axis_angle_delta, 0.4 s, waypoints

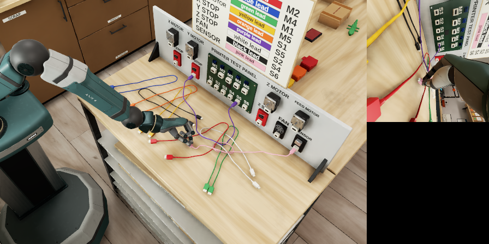R 533 514 21, 64 11 -76, 14 96 26, 0, tips 13 43 124, 16 53 125, 7 43 69. Base. Camera 1023 33 1009, -45 42 -78, 69 73 -1

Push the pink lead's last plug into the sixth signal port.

position: 0.0 0.0 -0.4; rotation: -0.82 0.18 0.55 0.4; gripper: 0.1; thumb: 0.2 0.6 -0.2; index: 0.1 -0.6 -0.2; middle: 0.0 0.1 -0.4
base: 0.0 0.0 0.0
